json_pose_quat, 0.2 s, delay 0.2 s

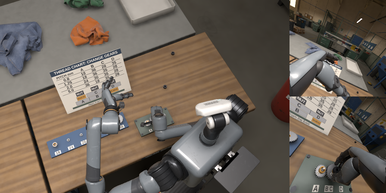R 396 -60 933, 0 0 -100, 75 -67 0, 25, tips 16 26 124, 25 67 124, 6 68 124, -13 42 57. L 486 85 1363, 15 -88 -45, -99 -15 -4, 96, tips 17 13 122, 29 -106 123, 6 -107 125, -18 -107 121. Base. Camera -66 465 2581, 32 -31 -89, -69 -73 0
{"right": {"position": [0.396, -0.060, 0.933], "rotation": [0.001, 0.913, 0.408, 0.001], "gripper": 0.025, "thumb": [0.016, 0.026, 0.124], "index": [0.025, 0.067, 0.124], "middle": [0.006, 0.068, 0.124], "ring": [-0.013, 0.042, 0.057]}, "left": {"position": [0.486, 0.085, 1.363], "rotation": [0.327, 0.638, -0.565, 0.408], "gripper": 0.096, "thumb": [0.017, 0.013, 0.122], "index": [0.029, -0.106, 0.123], "middle": [0.006, -0.107, 0.125], "ring": [-0.018, -0.107, 0.121]}, "base": [0.000, 0.000, 0.000]}

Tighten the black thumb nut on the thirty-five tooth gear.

{"right": {"position": [0.394, -0.061, 0.932], "rotation": [-0.005, 0.673, 0.740, -0.001], "gripper": 0.034, "thumb": [0.016, 0.021, 0.124], "index": [0.026, 0.072, 0.125], "middle": [0.006, 0.071, 0.124], "ring": [-0.013, 0.040, 0.066]}, "left": {"position": [0.486, 0.084, 1.363], "rotation": [0.326, 0.638, -0.565, 0.408]}}
